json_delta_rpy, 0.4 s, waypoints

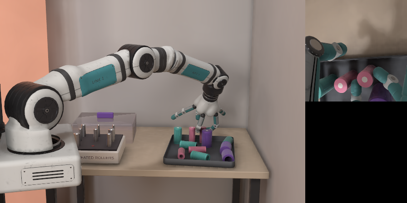R 702 498 77, -3 53 -85, 4 -84 -53, 56, tips 0 -35 146, 111 -36 131, 21 29 146, -21 30 146, -110 -36 131. Base. Camera 84 -1135 554, 24 95 -22, 97 -25 0

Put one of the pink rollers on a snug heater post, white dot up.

{"arm": {"position": {"x": 0.3, "y": 0.5, "z": -2.5}, "rotation": {"roll": 0.0, "pitch": -0.1, "yaw": -0.1}, "grip": 0.33, "thumb": {"thumb_x": 0.0, "thumb_y": 2.6, "thumb_z": 0.2}, "index": {"index_x": 2.1, "index_y": -0.4, "index_z": -2.0}, "middle": {"middle_x": -1.3, "middle_y": -2.6, "middle_z": 0.1}, "ring": {"ring_x": 1.2, "ring_y": -2.3, "ring_z": 0.1}, "little": {"little_x": -2.6, "little_y": -0.3, "little_z": -1.9}}, "base": {"forward": -0.2, "left": 0.0, "turn_left": 0.0}}
